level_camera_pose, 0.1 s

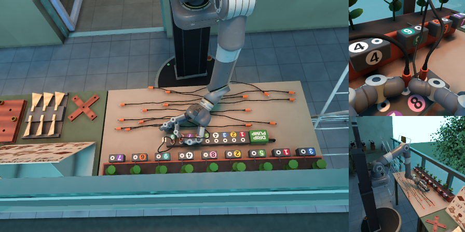R -32 954 319, -60 37 -71, -77 -2 64, 4, tips 0 -15 158, 30 95 176, 0 12 160, -30 94 177. Base. Camera 1009, -6 91 41, 100 7 0
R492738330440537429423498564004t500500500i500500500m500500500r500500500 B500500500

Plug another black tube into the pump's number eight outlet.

R492740330440537429423498564000t500517489i500500499m500473482r500501500
